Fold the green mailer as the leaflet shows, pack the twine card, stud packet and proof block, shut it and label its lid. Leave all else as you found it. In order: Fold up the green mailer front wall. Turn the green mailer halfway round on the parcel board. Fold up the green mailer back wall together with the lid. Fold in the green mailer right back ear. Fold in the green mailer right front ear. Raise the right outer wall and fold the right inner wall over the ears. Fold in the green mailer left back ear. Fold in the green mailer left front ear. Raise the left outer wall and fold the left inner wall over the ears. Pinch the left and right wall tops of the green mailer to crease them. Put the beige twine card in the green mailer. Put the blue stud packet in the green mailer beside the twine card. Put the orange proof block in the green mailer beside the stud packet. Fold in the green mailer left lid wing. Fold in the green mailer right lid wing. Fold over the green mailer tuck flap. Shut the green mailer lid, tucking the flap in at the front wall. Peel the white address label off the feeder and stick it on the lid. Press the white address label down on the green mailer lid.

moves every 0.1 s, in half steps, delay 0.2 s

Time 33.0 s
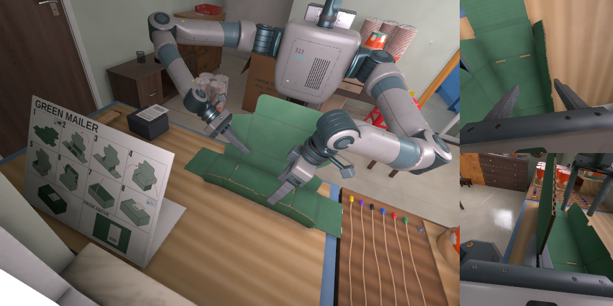C542 R536628394579550463458499409002e443557484 L553623349479597512449500414090e647581358

L516474495478590518500
L518480495478592518500
L518482495478592518500
L516484495478592518500
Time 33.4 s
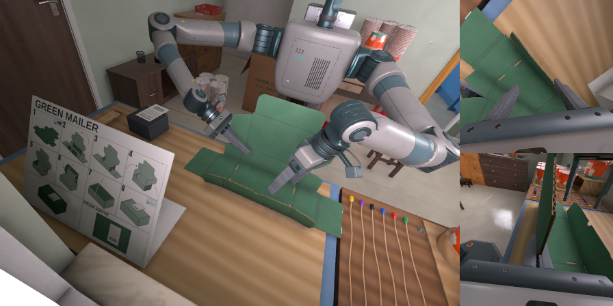C542 R536628394579550463458499409002e443557484 L555617348475596513415485449090e651578357

L516484495477592520500
L516482495477592520500
L518482497477592520500
L518484497480586517500
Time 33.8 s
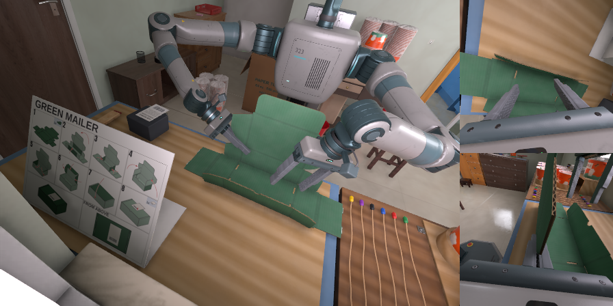C542 R536628394579549463458499409002e443557484 L558614347472595514404472500090e655577357

L513488498486560512500
hold
L502498501497512503500
L502498501
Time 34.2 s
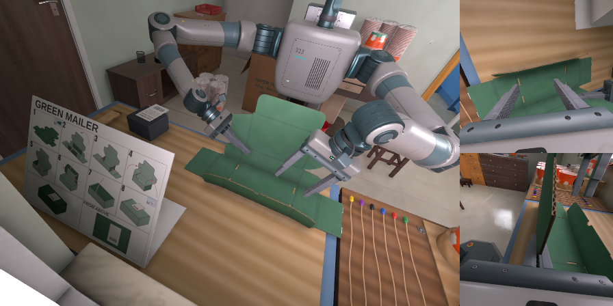C542 R536628394579550464458499409002e443557484 L560612346470594517417466543090e657576357

hold
L502498501500500500460
L511502504494514505460
L527504506487538515460
